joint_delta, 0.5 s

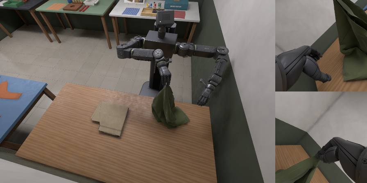R joints 109 10 -83 96 -133 62 -112, 544 154 396, 46 29 -84, 71 44 55, 0, tips 12 37 104, 20 37 104, 4 44 107, -11 38 102, -23 40 92. L joints 88 101 -93 114 99 -21 -12, 490 415 202, 45 -15 -88, -84 27 -47, 61, tips 13 -2 105, 18 -76 105, 4 -76 105, -11 -76 102, -23 -76 91. Torso joints 678. Base. Camera 1081 147 1045, -53 -21 -82, -31 95 -4

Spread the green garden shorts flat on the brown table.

R514508527443438412485500t503519491i496492496m500491495r500500500 L500500500500500500500499t500500500i500500500m500500500r500500500l499499499 B500500500
